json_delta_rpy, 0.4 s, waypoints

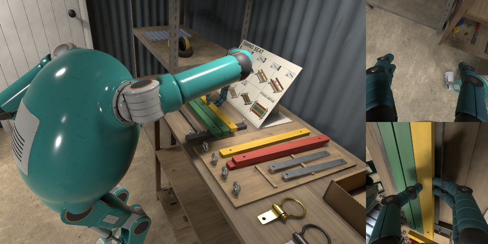R 545 -79 867, -35 13 -93, 88 -29 -37, 17, tips 0 -17 144, 12 17 145, -12 17 145. L 163 372 583, 51 0 -86, 0 -100 0, 126, tips 0 75 145, 12 -74 147, -12 -74 147. Base. Camera -251 -755 1441, 56 62 -55, 75 -66 3

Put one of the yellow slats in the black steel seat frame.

{"right": {"position": {"x": 0.0, "y": 0.0, "z": -8.3}, "grip": 0.02, "thumb": {"thumb_x": 0.0, "thumb_y": 30.9, "thumb_z": -18.0}, "index": {"index_x": 0.0, "index_y": -21.2, "index_z": -8.4}, "middle": {"middle_x": 0.0, "middle_y": -23.0, "middle_z": -9.5}}}
